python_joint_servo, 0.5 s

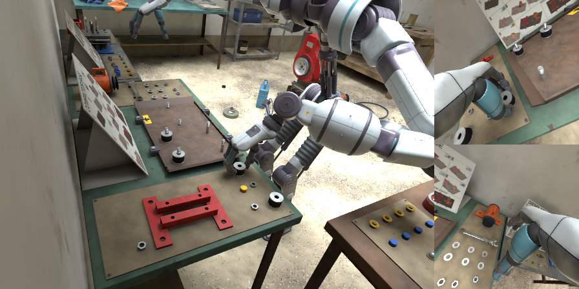R joints 64 86 -35 122 63 -67 47, 626 -466 258, 0 0 -100, 99 -15 0, 119, tips 21 -14 152, 30 130 154, 6 130 155. L joints 32 63 -31 136 25 -72 58, 527 274 29, 0 0 -100, -100 -1 0, 34, tips 22 -31 153, 34 -84 154, 9 -86 154. Torso joints 451. Base. Camera 979 856 608, -42 -70 -57, -89 44 12
right.servo_j([1.126, 1.506, -0.615, 2.129, 1.102, -1.177, 0.819])
right.gripper.move(0.119)
right.move_thumb(0.021, -0.014, 0.152)
right.move_index(0.030, 0.130, 0.154)
right.move_middle(0.006, 0.130, 0.155)
left.servo_j([0.557, 1.108, -0.534, 2.369, 0.430, -1.258, 1.004])
left.gripper.move(0.034)
left.move_thumb(0.022, -0.031, 0.153)
left.move_index(0.034, -0.084, 0.154)
left.move_middle(0.009, -0.086, 0.154)
torso.move(0.451)
base.move(0.000, 0.000, 0.000)

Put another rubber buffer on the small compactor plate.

right.move_thumb(0.021, -0.013, 0.152)
left.servo_j([0.567, 1.115, -0.525, 2.382, 0.448, -1.272, 1.004])
left.gripper.move(0.018)
left.move_thumb(0.022, -0.041, 0.151)
left.move_index(0.033, -0.078, 0.153)
left.move_middle(0.009, -0.081, 0.152)
